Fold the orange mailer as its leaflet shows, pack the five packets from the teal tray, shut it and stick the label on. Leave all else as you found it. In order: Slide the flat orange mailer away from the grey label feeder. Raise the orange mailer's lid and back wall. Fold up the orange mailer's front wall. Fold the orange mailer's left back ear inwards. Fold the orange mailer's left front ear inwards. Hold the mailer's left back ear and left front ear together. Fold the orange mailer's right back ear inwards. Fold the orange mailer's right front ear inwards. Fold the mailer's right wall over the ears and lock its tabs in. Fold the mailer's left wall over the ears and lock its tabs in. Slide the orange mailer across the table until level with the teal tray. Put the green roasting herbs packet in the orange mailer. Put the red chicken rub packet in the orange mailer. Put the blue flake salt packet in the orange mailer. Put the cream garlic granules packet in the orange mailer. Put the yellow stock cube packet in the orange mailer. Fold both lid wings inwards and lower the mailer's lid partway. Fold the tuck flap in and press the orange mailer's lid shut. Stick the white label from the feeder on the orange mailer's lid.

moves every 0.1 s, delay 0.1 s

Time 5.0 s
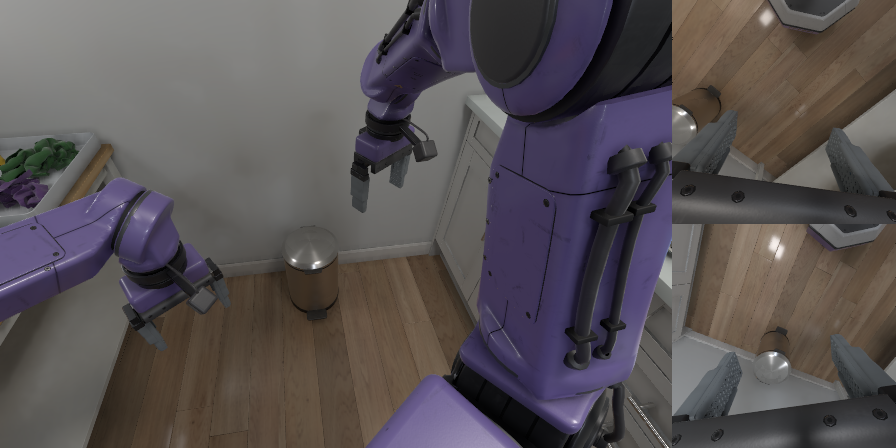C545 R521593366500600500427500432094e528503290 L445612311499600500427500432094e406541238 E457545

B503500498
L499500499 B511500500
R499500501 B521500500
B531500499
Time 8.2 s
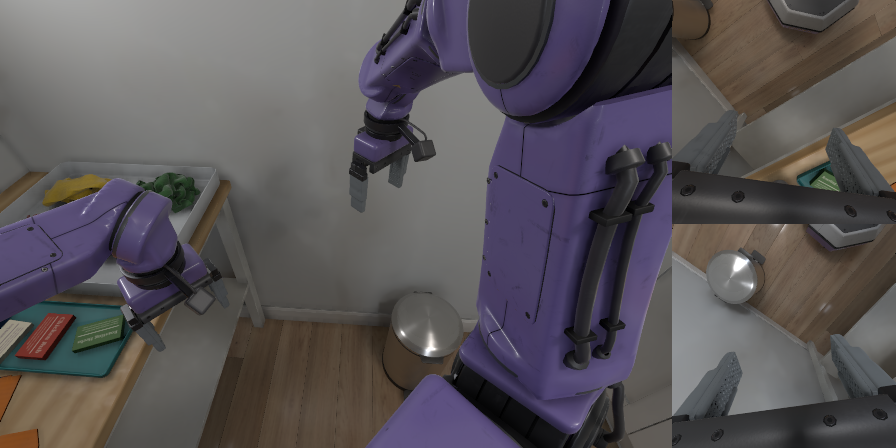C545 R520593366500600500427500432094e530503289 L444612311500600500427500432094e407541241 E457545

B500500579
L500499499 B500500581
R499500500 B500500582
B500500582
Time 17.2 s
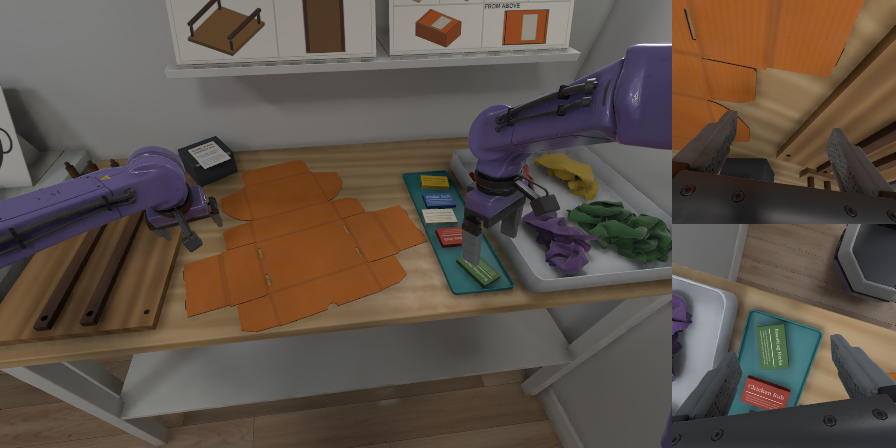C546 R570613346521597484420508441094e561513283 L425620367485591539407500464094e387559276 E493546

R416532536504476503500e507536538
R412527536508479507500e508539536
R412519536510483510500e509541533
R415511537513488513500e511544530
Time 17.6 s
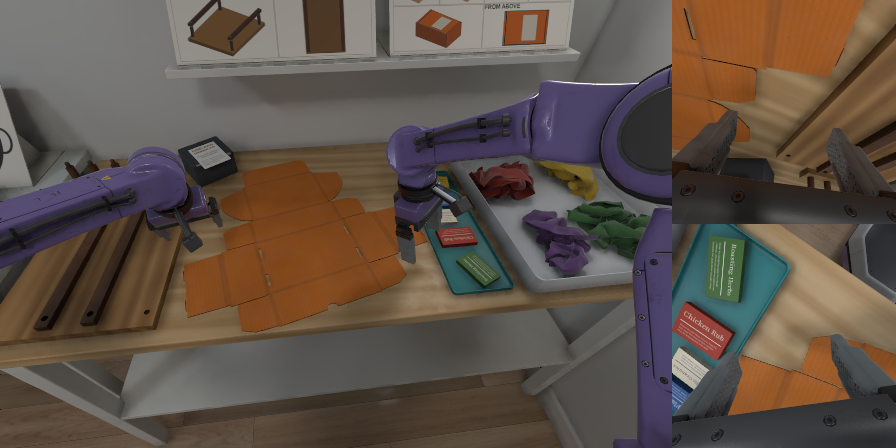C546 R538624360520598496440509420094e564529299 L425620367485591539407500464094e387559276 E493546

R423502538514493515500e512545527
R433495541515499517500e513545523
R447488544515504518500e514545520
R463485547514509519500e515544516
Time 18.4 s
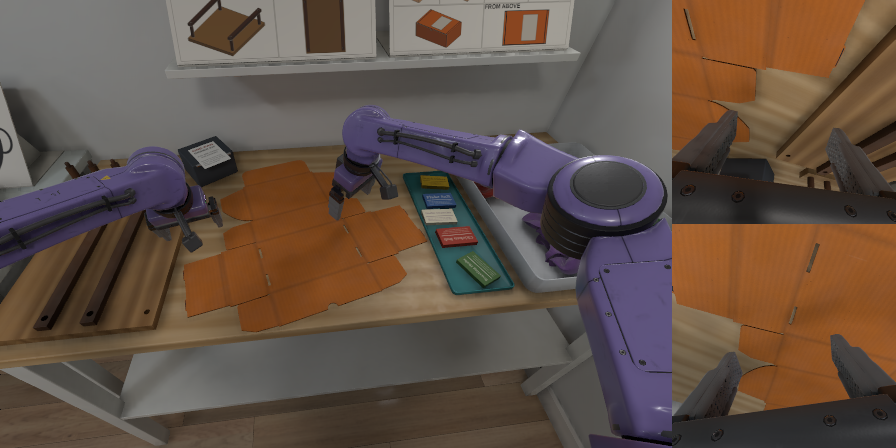C546 R510619390487596527427509432094e571558312 L425620367485591539407500464094e387559276 E493546

R531497541507521511500e515533502
R536501536505520509500e513527500
R537504529504518508500e513523500
R534505523503515506500e510520500
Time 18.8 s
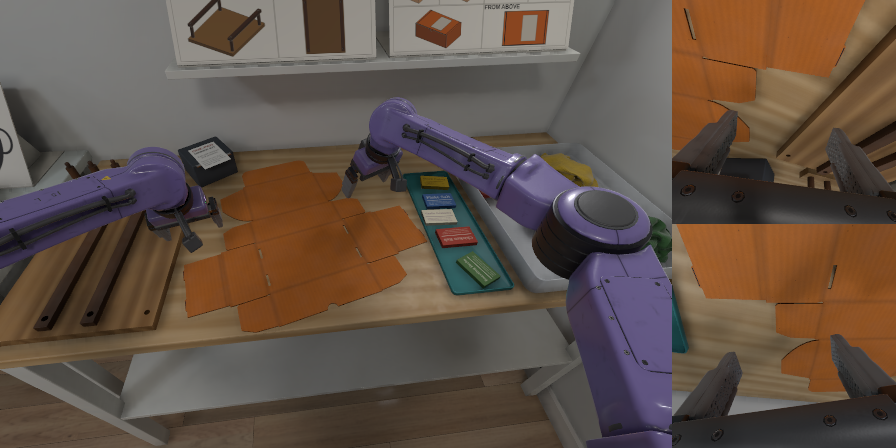C546 R519618402484592535414504450094e574566312 L425620367485591539407500464094e387559276 E493546

R528505517502512504500e508516499
R521505512501509502500e505511499
R513503507501506501500
hold
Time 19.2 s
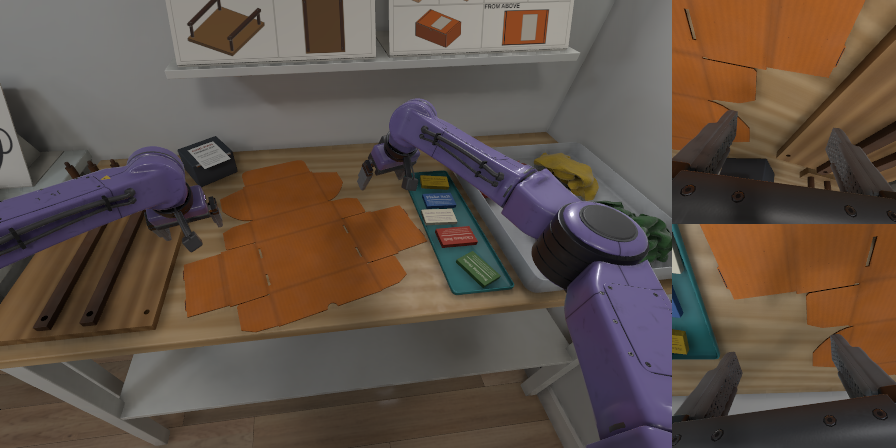C546 R529620407484591539407500462094e577572312 L425620367485591539407500464094e387559276 E493546

hold
hold
R501517500500500500460 L500517501500500501460
R501533501500500500460 L501534502500501501460
R502546501500500500460 L501546502500501501460e503518507
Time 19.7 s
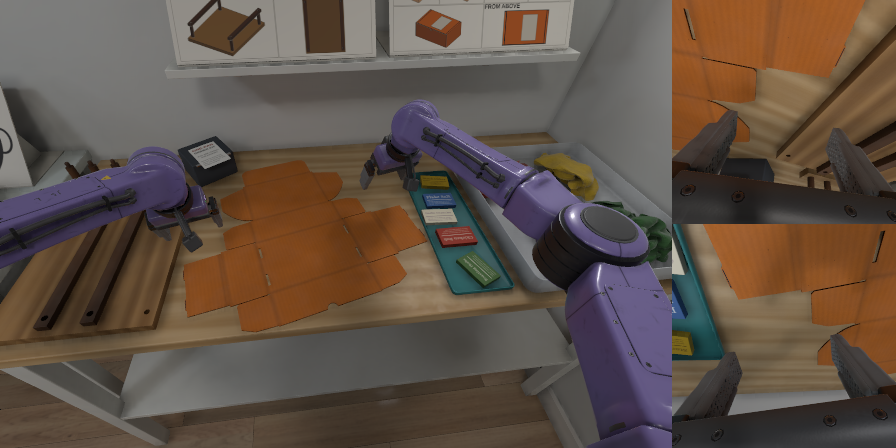C546 R530621408485591540407500464082e577573312 L425621367485591539407500463086e387559276 E493546

R501547501500500500460 L500546502500500500460e502521506
R500538500500500500460 L500538500500500500460e502518505
R500527497500500500485 L500527499500500500483
R502514489500501500500 L501514495501502500500
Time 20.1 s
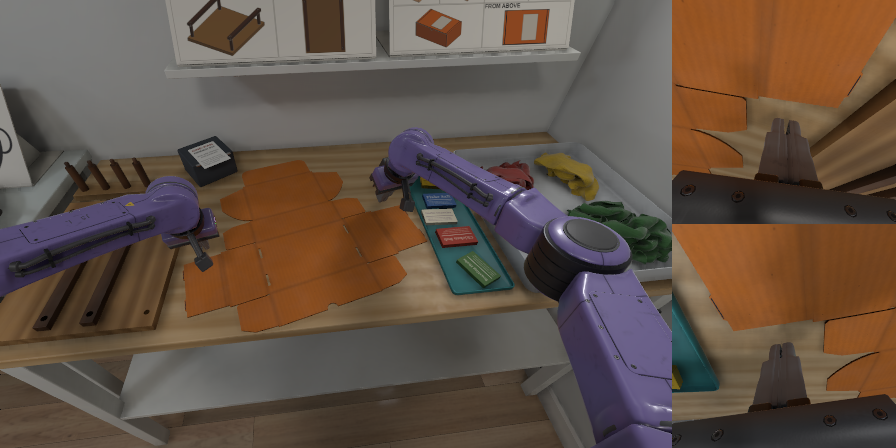C546 R530636408485591539407500464000e576579312 L425636367484591539407499464002e388565278 E493546

R505506480500503500500 L502506489501503500500
R507501471500504500500e535499490 L505502480500506500500
R509501465500505500500 L507502471499508500500
R509501462499505500500 L508502464499511500500
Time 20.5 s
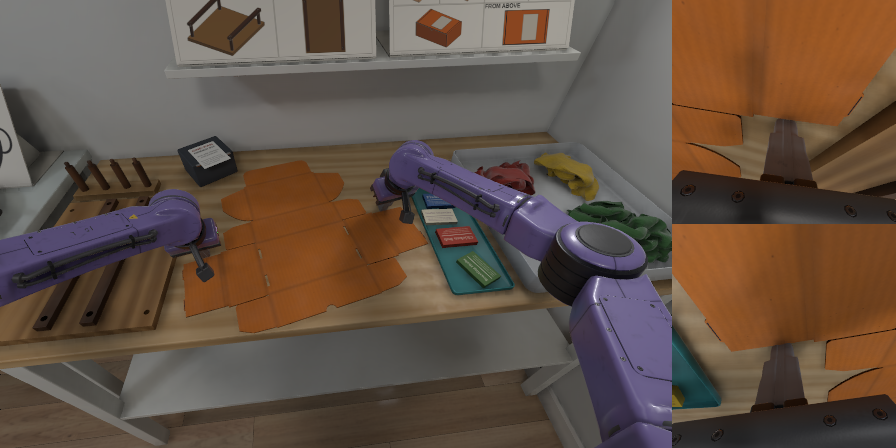C546 R531640403486590540406500466000e583579310 L426639365485590541406500467000e387566277 E493546

R509501461499505500500 L508502461499512500500
R509501460499505500500 L508502461499512500500
R510501458498506500500e530497483 L508502463498511500500
R511501456498506500500 L507502470498509500500e487503482
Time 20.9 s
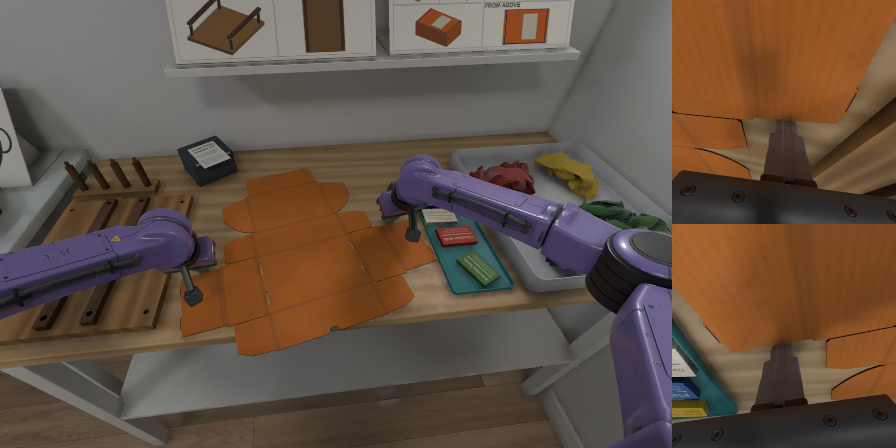C546 R534639390488590542404500472000e595577305 L428639354491590543402500479000e381565269 E493546

R511501456499506500500 L505502477498507500500
R510501459499506500500 L503502487
R509501461499506500500
R509501462499505500500
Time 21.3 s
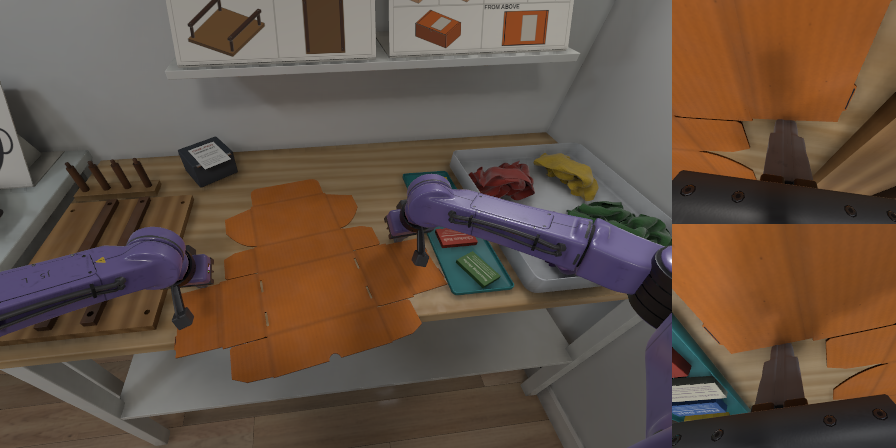C546 R538640376491590542402500479000e605577299 L430640346494590543401499488000e377566264 E493546

R509502463499505500500
R509501465500505500500
R508501469499505500500
R505501479
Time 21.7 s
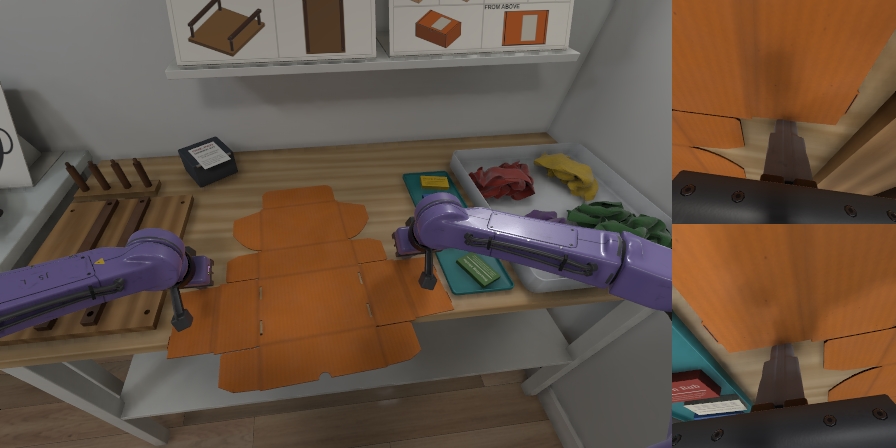C546 R541640363493590542401500485000e612575293 L430640345495590543401499489000e377566264 E493546

hold
hold
R500501499
hold
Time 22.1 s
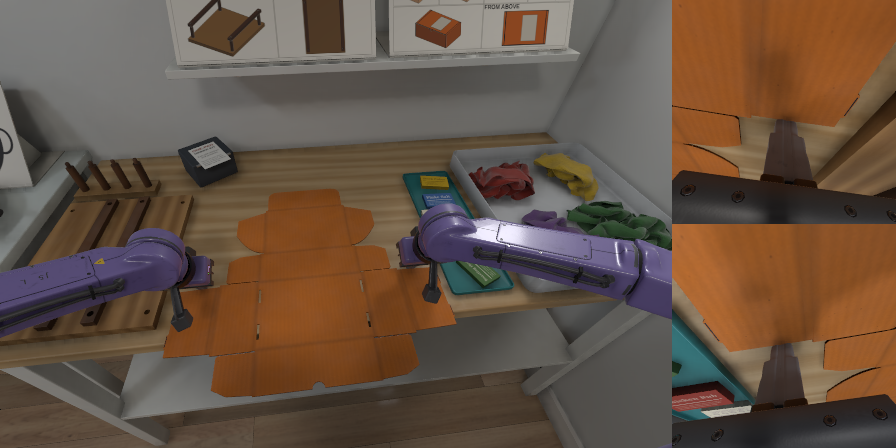C546 R542640358495590542401500488000e614575291 L430640345495590542401499489000e377566264 E493546

hold
hold
R491487495499500500540 L501483504502500493500
R481476489498500499540e493494508 L503466510504501486540
R466474478497500499540 L504456519506502481540
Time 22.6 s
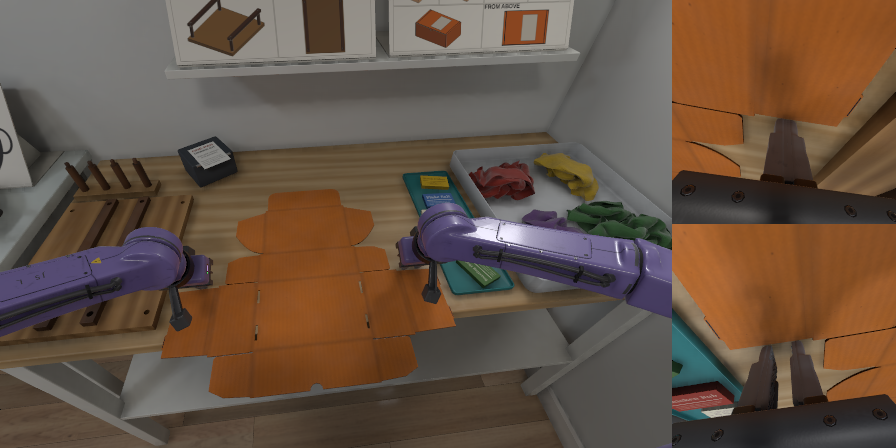C546 R539637356495591541401500488040e613573291 L431635346500590544401506489009e375566261 E493546

R456484467496500499540 L505461524507502479540
R450493461495500499536 L507471529507502479540
R448498459495500500500e469493525 L509477533507502479540
R448499457495500500500e463494526 L509481534507502479516
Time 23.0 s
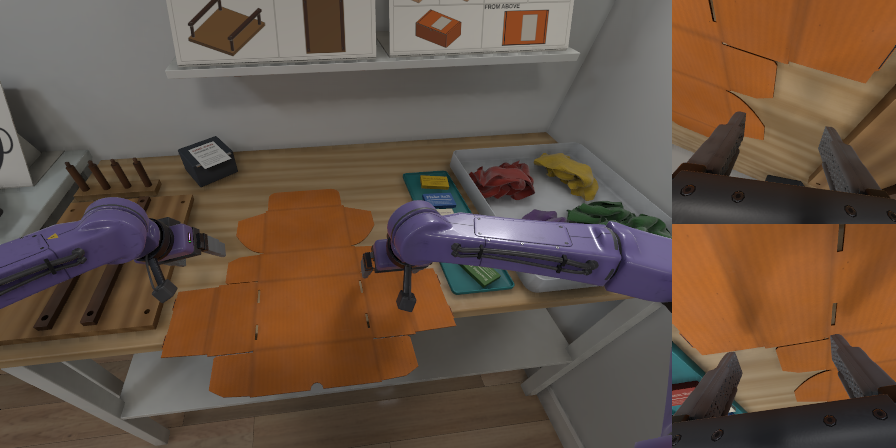C546 R526632346496593537401500488094e608571297 L433625354520585549404527492089e374565259 E493546

R447499456495500500500e459492526 L509482534507501479500e502511505
R447498455494500499500e456490525 L508482534508501479500
R448498456494500499500e452491523 L508482533508501479500
R448499456494499499500e450491520 L508482534508502479500
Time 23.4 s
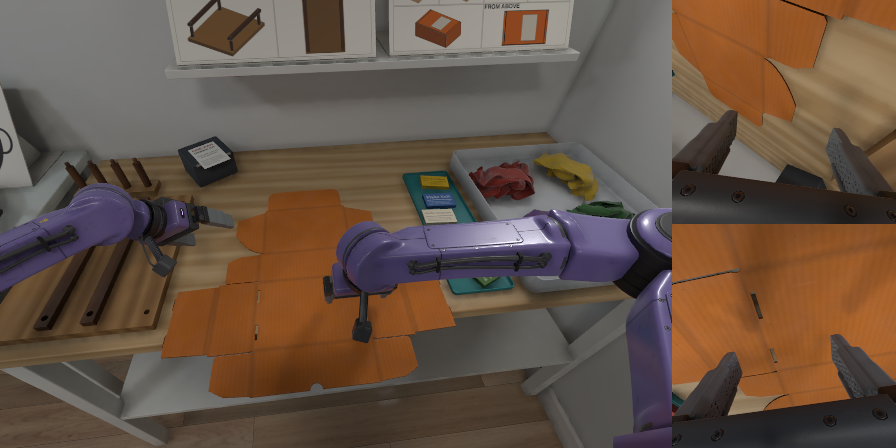C546 R508632331497595532401500489094e595568306 L436618365540573555414550497094e375568261 E493546

R450503458495499500500e449494517 L508484532507502479500
R462513468496500500500e458501512 L508490526507502479500
R476523479e473511508 L506497519507501479500
R489525490 L505507512508501479500
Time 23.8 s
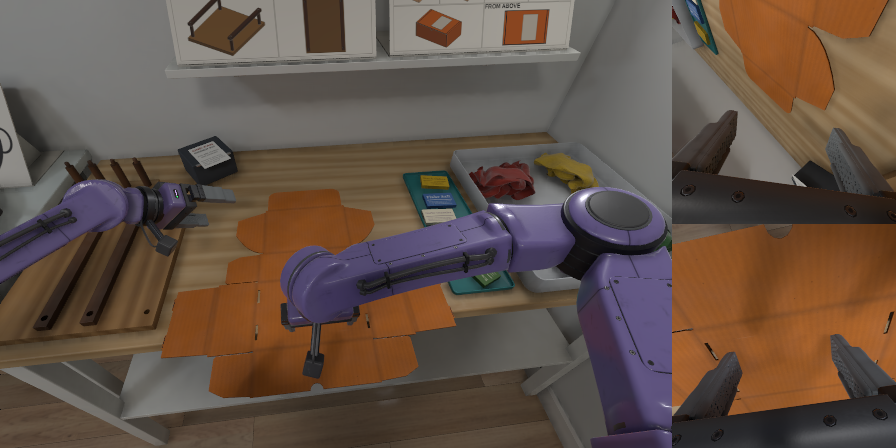C546 R493634319497596527401500489094e578566312 L439614375558556559429570503094e377574265 E493546

R496519496 L503511507507501481500
R499513499 L501511503505500486500
R500509500
R500507500
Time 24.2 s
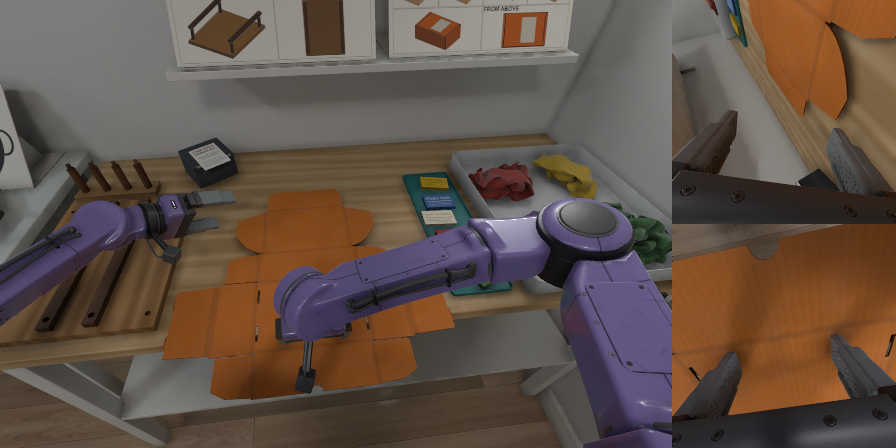C546 R491641317497597526401500489094e574571313 L439618378568539562444582509094e378584264 E493546

R500505500
hold
hold
L507502505501501500500
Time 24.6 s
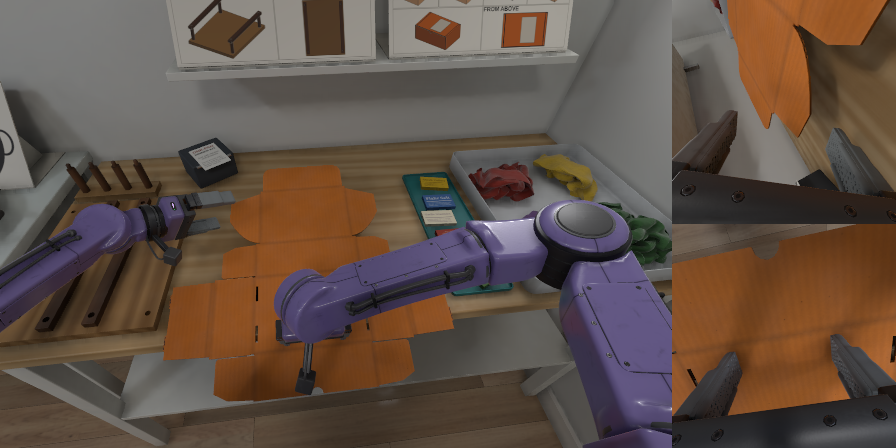C546 R491643317497596526401500489094e574572313 L439618378568538562445583509094e378586264 E493546

L514503511502501500500
L519505516503501500500
L520505517503500501500
L520505517
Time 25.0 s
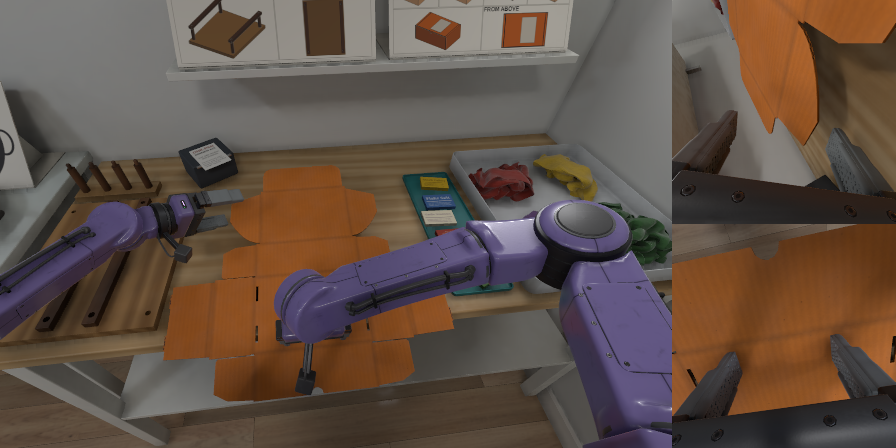C546 R491643317497596526401500489094e574572313 L444619381569537562445583512094e380587267 E493546

L519504516502500501500
L513503511502500500500
L507502506
hold
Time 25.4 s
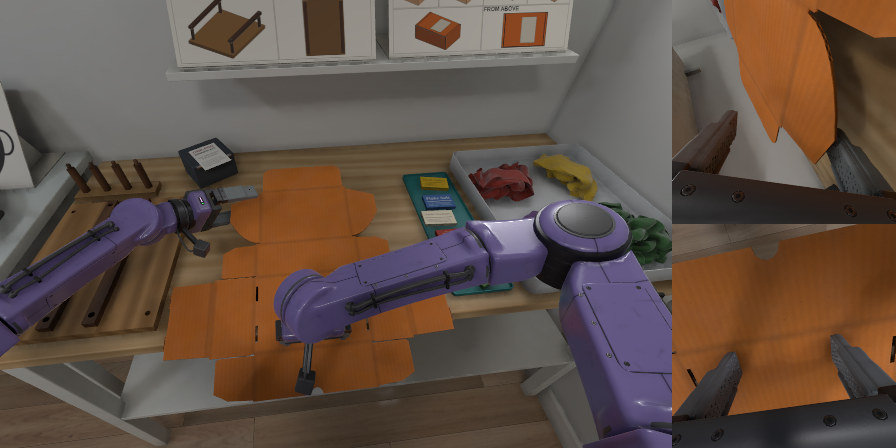C546 R491643317497596526401500489094e573572313 L449620386569536563445582514094e385588273 E493546

L501500500500500500460
L500500500500500500460
L500500500500500500460
L500500500500500500460
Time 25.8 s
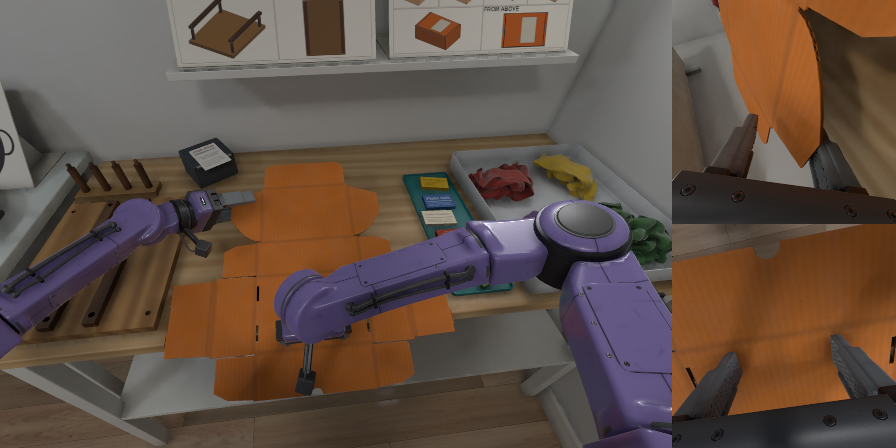C546 R491643317497596526401500489094e574572313 L450621386569535563445582514040e385589273 E493546

L500500500500500500471
hold
R501500501
R501490504
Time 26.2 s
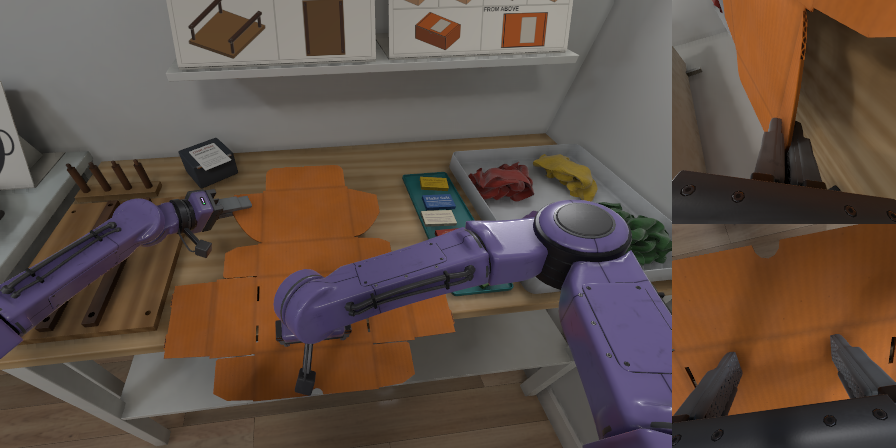C546 R491643317497596526401500489094e574572313 L450620386569535563445582514008e385589273 E493546

R501480508501499500500 L500500501500500500497
R507479517507500501500e510488497
R514486525514500502500e518496496
R521493532519501502500
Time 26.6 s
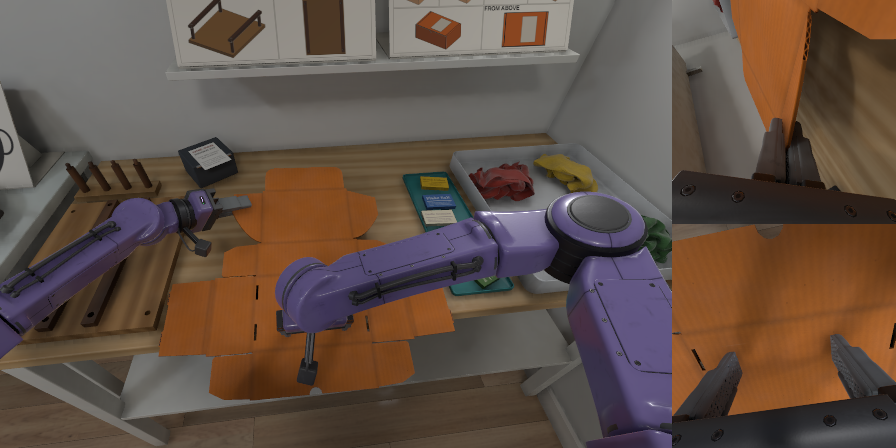C546 R492637320496595530401500488094e575568312 L450620386569535563445583514007e385588273 E493546

R522496533520501502500
R516504523515500502500 L500501499504499501500
R508510512 L500501497508499502500
R502515503 L499501495512499502500
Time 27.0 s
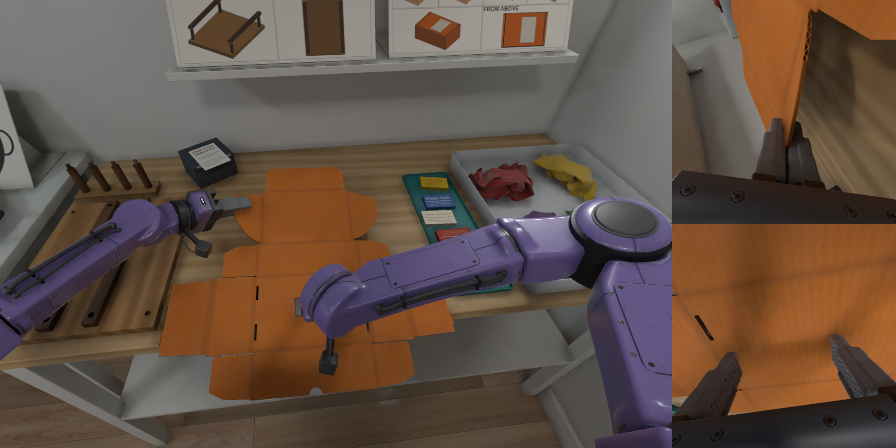C546 R498637330494587548401500489094e582569311 L450620386569534564445582516007e385589273 E493546

R500515500 L500500494513500502500
R500512500e498509501 L500500495510500501500
L500500497
hold
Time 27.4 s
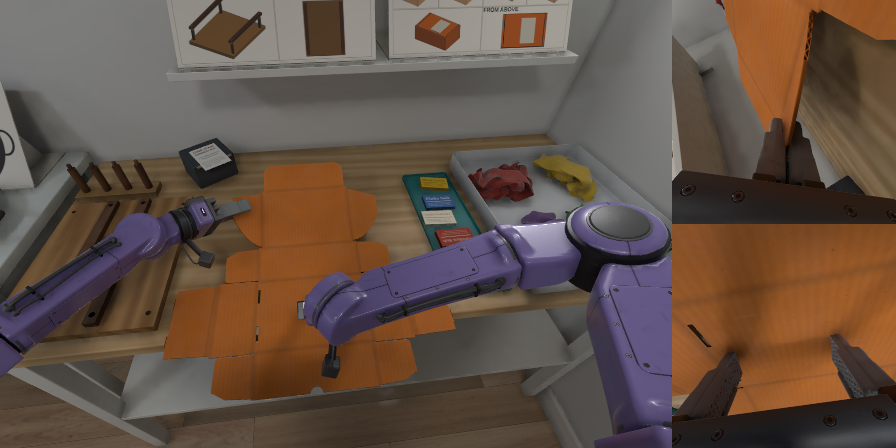C546 R498640331494586551401500488094e582571311 L450621385568526569443578526007e384594270 E493546

hold
R500509499
hold
R500509499500501500500 L500495495502503502500
R500509499503501500500 L502486487507508504500
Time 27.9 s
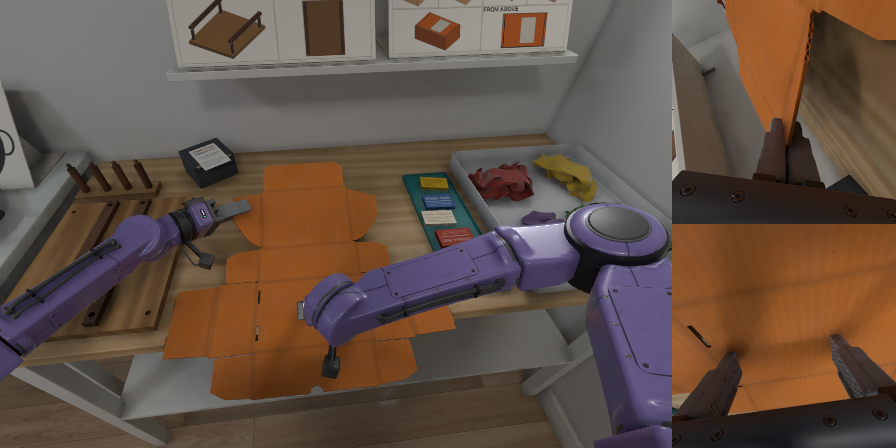C546 R498640331494586551401500488094e582571311 L450621385568526569443578527007e384595269 E493546

R500509499506501501500 L503478479512512506500
R501509499508501501500 L504473474515515507500
R501510499508501501500 L504475473516516507500
R501510499508501501500 L504479472517515506500e494509485
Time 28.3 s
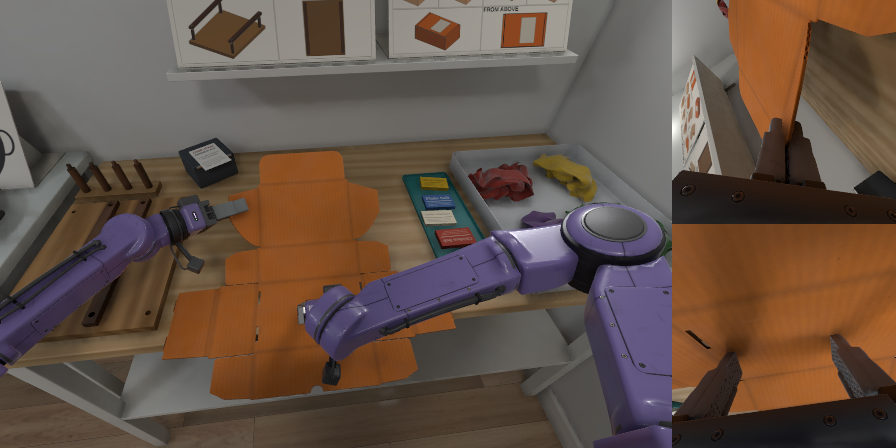C546 R498640331493581559401500488094e582572311 L451613378575521563443569545007e381595265 E493546

R501511499508501501500 L504483472517515505500e496512485
R501511499508501501500 L503484472517515504500
R501511499507501501500 L503485472517515505500
R501512499507501501500 L503486472518515505500e494500489
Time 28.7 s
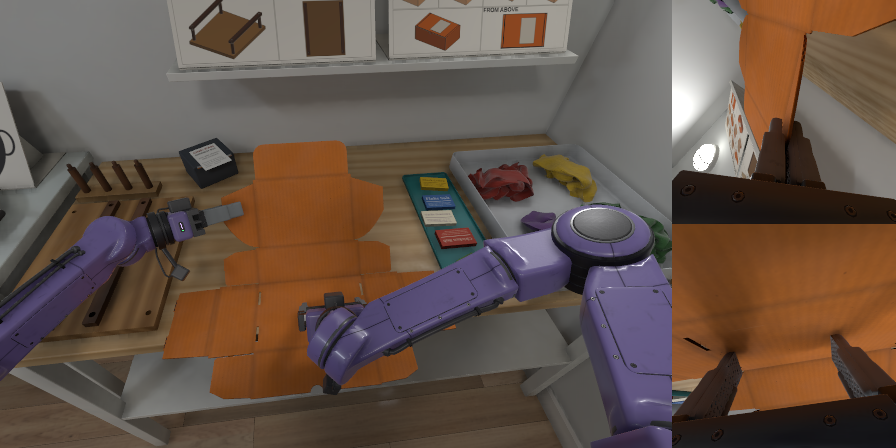C546 R498640331492572568401500488094e580573312 L452607368584514553448553567007e379599260 E493546

R500512499505501501500 L503488472518514505500e493496490
L503491473518514506500e492493490
L503494473518513507500e492491491
L503496473518512508500e492490491
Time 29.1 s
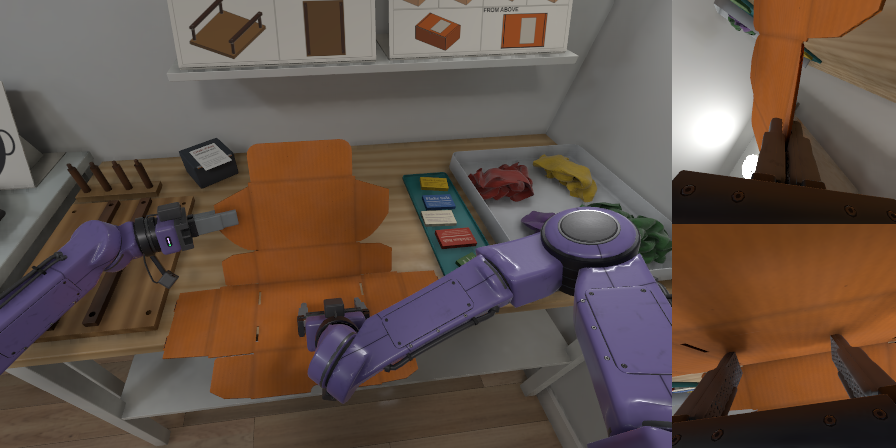C546 R498639331492566575401500489094e578574313 L453603358590509542457534584007e377598256 E493546

L503497473518512508500e492490490
L504498472518512509500e493491491
L504500473518512509500e493490490
L504502472518511509500e493491489
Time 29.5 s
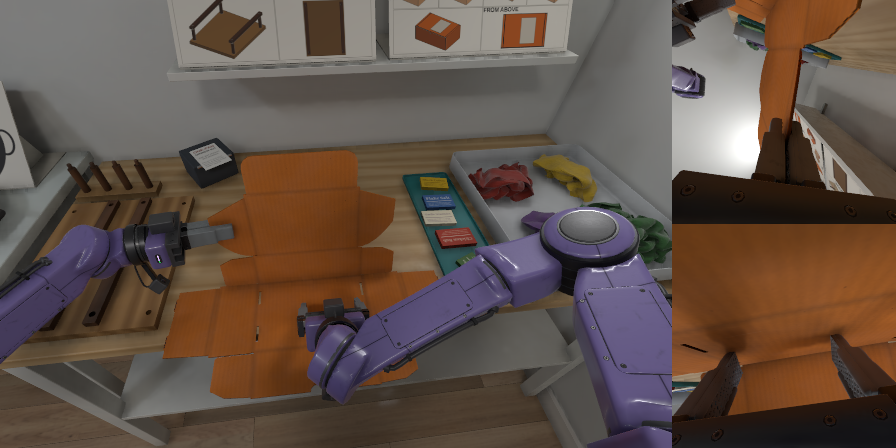C546 R498639331492566575401500489094e578574313 L454602348594509532467510594007e374595252 E493546

L504504472519510509500e493492487
L504506472520509509500e493492486
L505507472520509508500e493491485
L505508472520508508500e493490485
